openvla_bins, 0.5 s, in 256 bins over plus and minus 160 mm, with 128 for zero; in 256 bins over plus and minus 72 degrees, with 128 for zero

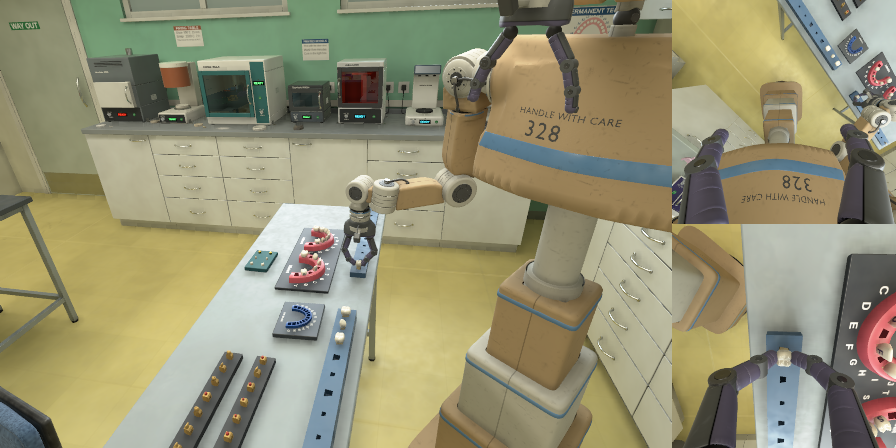R 69 114 1144, 1 89 46, -98 -9 18, 12, tips 0 -14 145, 0 14 145. L 277 -191 570, 3 89 46, -67 -33 67, 126, tips 0 75 146, 0 -74 147. Base. Camera 679, -3 -89 -46

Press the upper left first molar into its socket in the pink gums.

69 87 120 127 98 112 0 128 128 128 128 128 128 128 128 128 128 128 128 255 128 128 128 128 128 128 128 128 128
